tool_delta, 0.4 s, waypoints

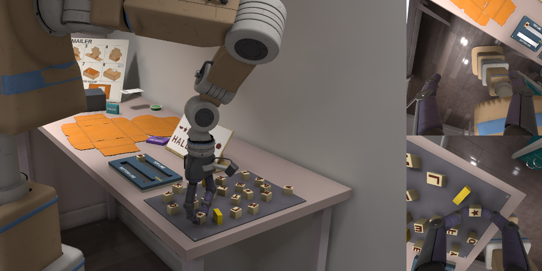R -1 494 910, 0 100 0, -52 0 -85, 22, tips 0 -18 146, 0 21 147. L -518 147 1273, 0 100 0, 90 0 -44, 126, tips 0 75 146, 0 -74 147. Base. Camera 515, 0 32 95, 100 -1 0

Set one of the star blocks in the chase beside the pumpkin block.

R498499477500501500481t500519492i500472487 L500500500500500500500 B500500500
